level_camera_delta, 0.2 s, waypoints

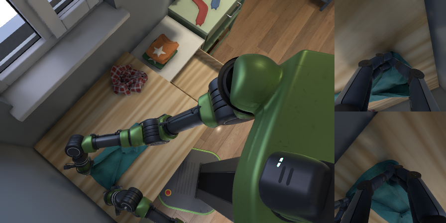R -371 1102 32, -15 99 -3, -26 -1 97, 0, tips 0 -2 144, 12 0 145, -12 5 148. L -241 1127 -86, -24 96 16, -96 -20 -21, 0, tips 0 6 146, 12 -5 148, -12 -6 147. Base. Camera 1918, 3 96 28, 100 -3 0

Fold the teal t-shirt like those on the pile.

R513502487501509494501t500523486i500483490m500477487 L501501499504494503501t500473482i500523486m500523488 B500500500
